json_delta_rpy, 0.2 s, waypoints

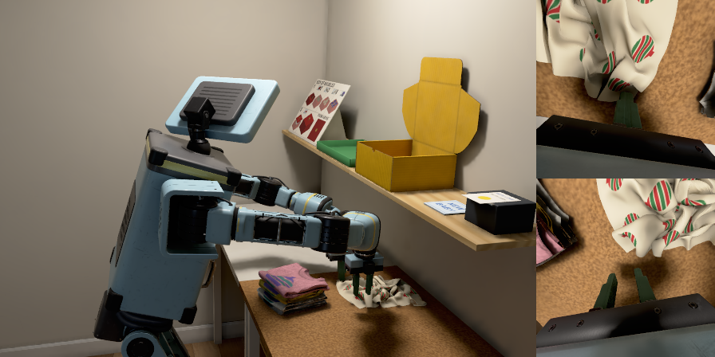R 569 -101 877, -1 0 -100, 100 1 -1, 31. L 592 122 822, 0 0 -100, -100 0 0, 0. Base. Camera -94 -1472 1636, 24 94 -25, 97 -24 1

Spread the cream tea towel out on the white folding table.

{"right": {"position": {"x": -1.2, "y": 8.9, "z": -2.1}, "rotation": {"roll": -0.1, "pitch": -0.4, "yaw": -0.2}}, "left": {"position": {"x": 0.2, "y": 0.2, "z": -6.9}, "rotation": {"roll": 0.1, "pitch": 0.2, "yaw": 0.0}}, "base": {"forward": -0.2, "left": 0.3, "turn_left": 0.0}}
